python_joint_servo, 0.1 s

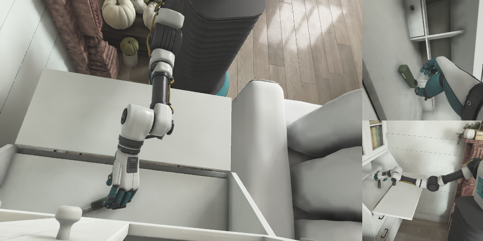R joints 55 21 52 -5 -38 -26, 730 -525 840, 30 -63 -71, 95 19 23, 46, tips 15 16 124, 21 77 126, 4 77 125, -13 77 122, -27 79 109. Torso joints 230. Camera 797 -451 1535, -33 21 -92, 21 97 15
arm.servo_j([0.955, 0.363, 0.904, -0.087, -0.658, -0.457])
arm.gripper.move(0.046)
arm.move_thumb(0.015, 0.016, 0.124)
arm.move_index(0.021, 0.077, 0.126)
arm.move_middle(0.004, 0.077, 0.125)
arm.move_ring(-0.013, 0.077, 0.122)
arm.move_little(-0.027, 0.079, 0.109)
torso.move(0.230)

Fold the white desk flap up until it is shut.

arm.servo_j([0.942, 0.364, 0.927, -0.075, -0.661, -0.453])
arm.move_index(0.021, 0.078, 0.125)
arm.move_ring(-0.012, 0.078, 0.122)
arm.move_little(-0.028, 0.079, 0.110)
